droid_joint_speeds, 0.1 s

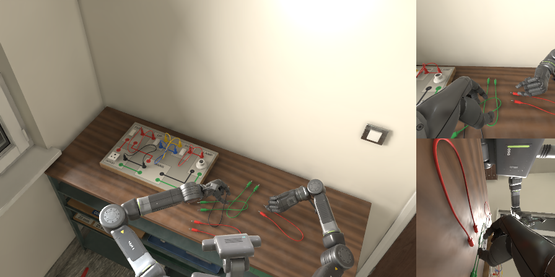R joints 85 31 -60 57 130 -91 -138, 599 -108 883, 32 70 -64, -87 49 10, 12, tips 15 28 124, 15 65 125, 6 43 74, -10 40 66, -22 39 60. L joints 115 53 -95 114 79 -44 82, 540 83 967, -1 -64 -76, -100 2 0, 18, tips 15 -24 125, 15 -70 126, 6 -43 75, -9 -40 66, -21 -39 59. Torso joints 168. Base. Camera -405 0 2364, 67 12 -74, 20 -98 2

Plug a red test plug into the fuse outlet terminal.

[-0.10, -0.05, -0.05, -0.14, -0.03, -0.02, -0.21, 0.88, 0.000, 0.000, 0.000, 0.000, 0.000, 0.000, 0.000, 0.000, 0.000, 0.000, 0.000, 0.000, 0.000, 0.000, 0.000, 0.00, 0.00, 0.00, 0.00, 0.01, 0.00, 0.00, 0.81, 0.000, 0.000, 0.000, 0.000, 0.000, 0.000, 0.000, 0.000, 0.000, 0.000, 0.000, 0.000, 0.000, 0.000, 0.000, -0.002, 0.000, 0.000, 0.00]
